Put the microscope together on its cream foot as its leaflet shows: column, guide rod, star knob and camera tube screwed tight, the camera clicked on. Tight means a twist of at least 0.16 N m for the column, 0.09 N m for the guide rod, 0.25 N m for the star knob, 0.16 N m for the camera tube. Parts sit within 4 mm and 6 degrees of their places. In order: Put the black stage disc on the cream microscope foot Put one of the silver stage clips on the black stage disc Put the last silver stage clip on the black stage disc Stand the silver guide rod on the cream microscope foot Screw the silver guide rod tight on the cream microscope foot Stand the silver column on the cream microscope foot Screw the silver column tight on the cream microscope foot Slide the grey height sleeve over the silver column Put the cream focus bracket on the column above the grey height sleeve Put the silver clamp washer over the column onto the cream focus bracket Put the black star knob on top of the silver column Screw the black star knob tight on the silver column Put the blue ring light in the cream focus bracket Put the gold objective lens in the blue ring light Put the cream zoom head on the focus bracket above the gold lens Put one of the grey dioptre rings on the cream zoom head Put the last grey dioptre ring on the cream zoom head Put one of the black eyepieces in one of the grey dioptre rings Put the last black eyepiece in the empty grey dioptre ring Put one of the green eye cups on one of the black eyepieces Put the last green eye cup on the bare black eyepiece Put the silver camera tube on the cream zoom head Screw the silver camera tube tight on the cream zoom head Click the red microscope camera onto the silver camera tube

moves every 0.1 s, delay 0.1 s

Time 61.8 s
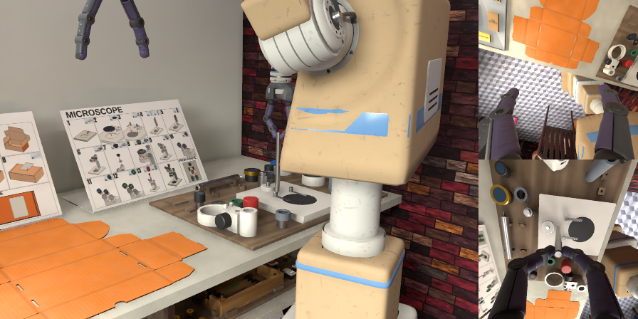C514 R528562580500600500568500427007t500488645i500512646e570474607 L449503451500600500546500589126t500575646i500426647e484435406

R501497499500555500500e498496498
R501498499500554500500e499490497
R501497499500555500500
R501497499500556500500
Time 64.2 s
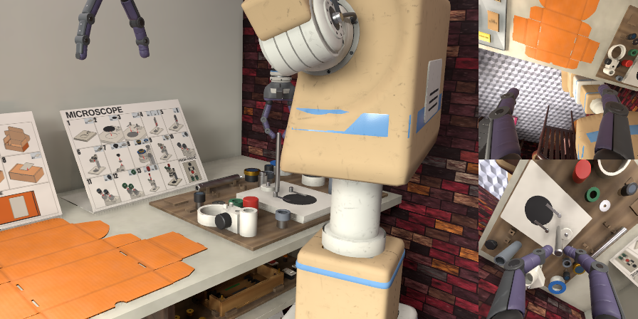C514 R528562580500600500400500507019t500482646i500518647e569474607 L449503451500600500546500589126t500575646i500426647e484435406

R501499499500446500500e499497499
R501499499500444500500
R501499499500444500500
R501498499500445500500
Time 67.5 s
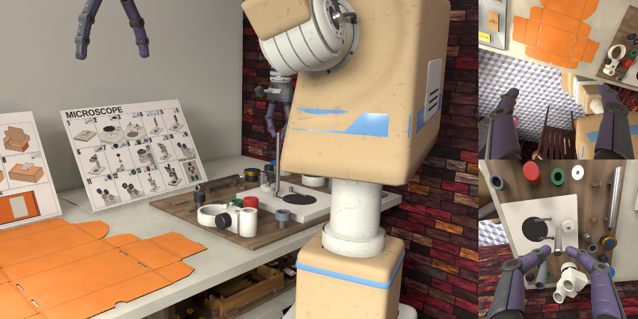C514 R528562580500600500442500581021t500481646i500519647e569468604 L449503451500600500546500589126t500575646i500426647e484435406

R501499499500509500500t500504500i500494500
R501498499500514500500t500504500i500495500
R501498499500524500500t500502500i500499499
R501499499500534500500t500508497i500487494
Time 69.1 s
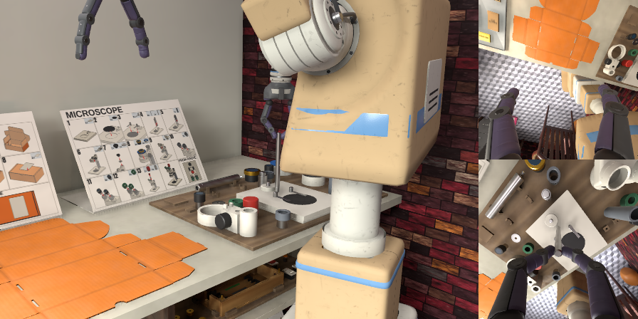C514 R528562580500600500600500491007t500488645i500512646e569471606 L449503451500600500546500589126t500575646i500426647e484435406

R501498499500556500500e499500500
R501498499500556500500
R501498499500557500500
R501498499500556500500
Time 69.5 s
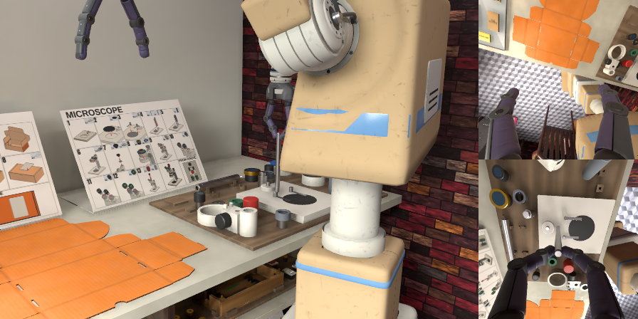C514 R528562580500600500564500423007t500488645i500512646e569471606 L449503451500600500546500589126t500575646i500426647e485435406

R501498499500556500500e499500500
R501498499500555500500
R501497499500556500500
R501497499500555500500
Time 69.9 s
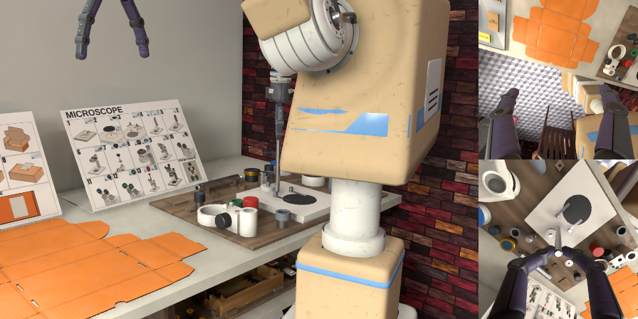C514 R528562580500600500490500400007t500488645i500512646e569472606 L449503451500600500546500589126t500575646i500426647e484435406

R501498499500556500500e499500500
R501498499500556500500
R501497499500556500500
R501497499500557500500e499501500
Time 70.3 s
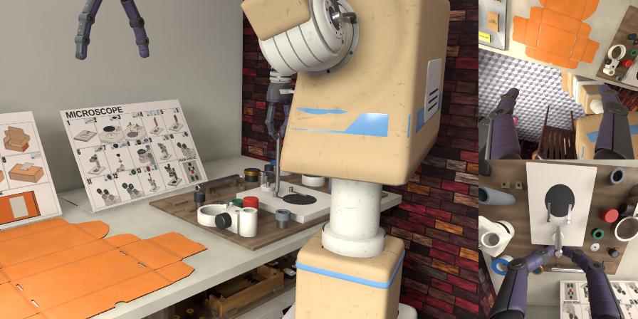C514 R528562580500600500423500436007t500488645i500512646e569473606 L449503451500600500546500589126t500575646i500426647e485435406

R501498499500557501500
R501497499500555501500
R501497499500550500500e499500500
R501497499500540500500
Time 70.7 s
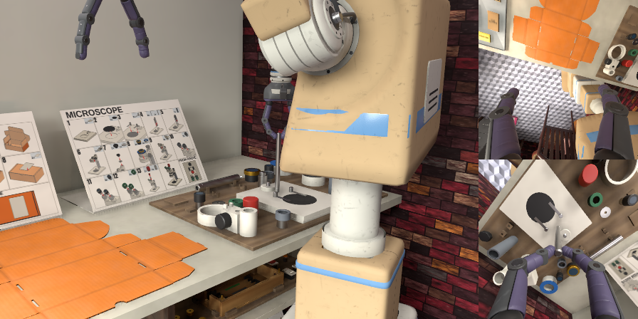C514 R528562580499600500401499510007t500488645i500512646e570474607 L449503451500600500546500589126t500575646i500426647e485435406

R501497499500524500500
hold
hold
hold
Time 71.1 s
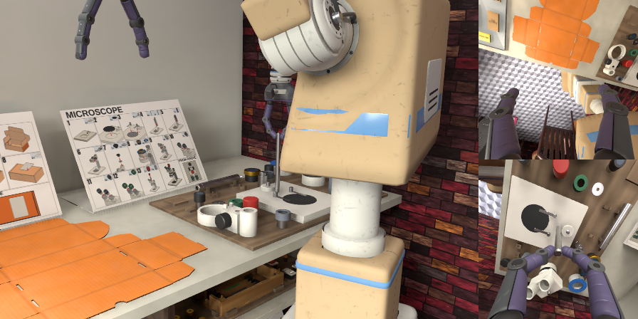C514 R528562580500600500412500547007t500488645i500512646e570474607 L449503451500600500546500589126t500575646i500426647e484435406

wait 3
R502496499
hold
hold
R501498499
hold
R501498499
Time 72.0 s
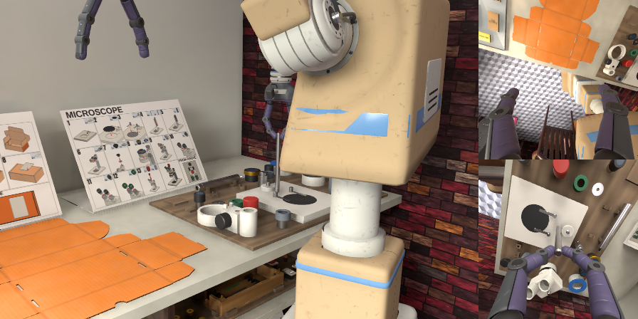C514 R528562580500600500411500546007t500488645i500512646e570474607 L449503451500600500546500589126t500575646i500426647e485435406

hold
Rt500519490i500472485
R501497499500499500500t500508497i500487495
R502497499500497500500t500499500i500501500
R502497499500491500500t500497500i500502500
R501497499500484500500t500496500i500504500
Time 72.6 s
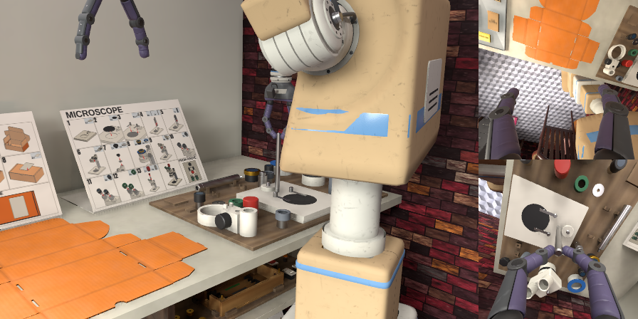C514 R528562580500600500410500543011t500486646i500514647e570474607 L449503451500600500546500589126t500575646i500426647e484435406

R501498499500475500500t500494500i500505499
R501498499500467500500i500505499
R501499499501457500500i500503500
R500499499501450500500e497496498
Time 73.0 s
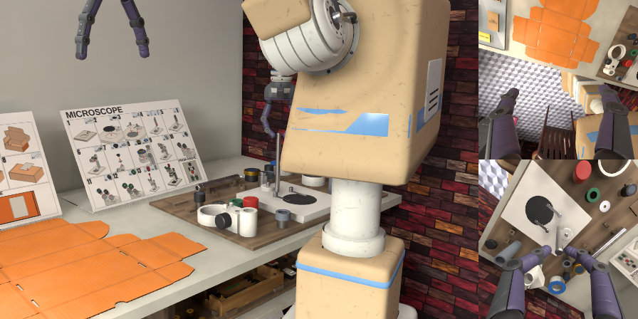C514 R528562580500600500400500506022t500480646i500519646e570474607 L449503451500600500546500589126t500575646i500426647e484435406

R500499499500445500500
R501498499500445500500
R501499499500445500500
R501499499501445500500e497497498
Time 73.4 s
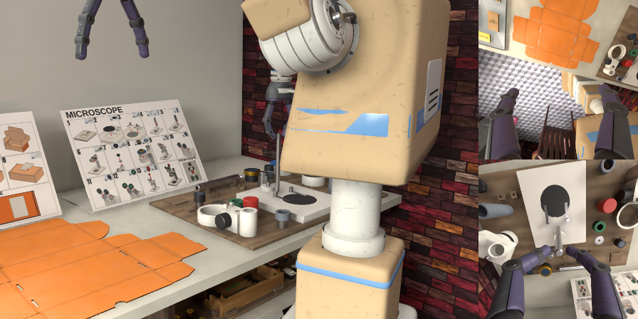C514 R528562580500600500423500436023t500480646i500520647e570473607 L449503451500600500546500589126t500575646i500426647e484435406

R501499499500443500500
R501498499500443500500
R501498499500445500500
R500498499501445500500e497496498
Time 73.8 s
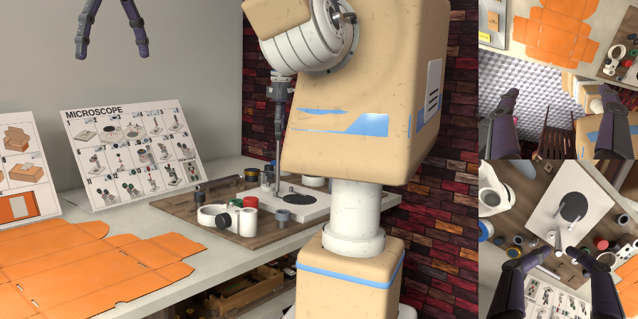C514 R528562580500600500492500400023t500480646i500520647e570473607 L449503451500600500546500589126t500575646i500426647e484435406

R500499499501445500500
R501499499501444500500
R501499499500445500500e499498499
R501498499500444500500
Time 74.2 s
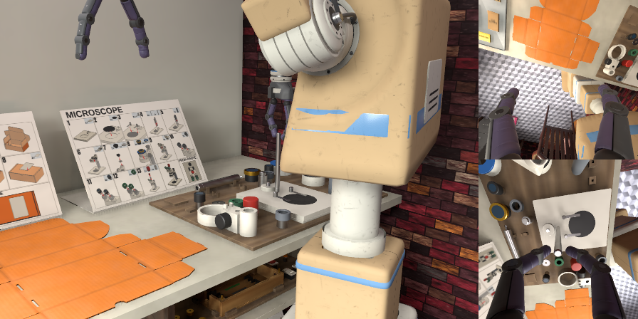C514 R528562580500600500564500424023t500480646i500520647e570472606 L449503451500600500546500589126t500575646i500426647e485435406

R501498499500445500500
R501498499500444500500
R501499499500445500500e498496498
R500499499500443500500
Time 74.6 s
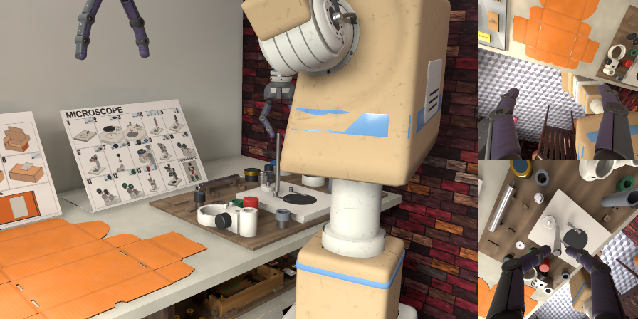C514 R528562580500600500600500491023t500480646i500520647e570471606 L449503451500600500546500589126t500575646i500426647e485435406

R501499499501444500500
R501499499500445500500
R501498499500444500500
R501498499500444501500e501497499
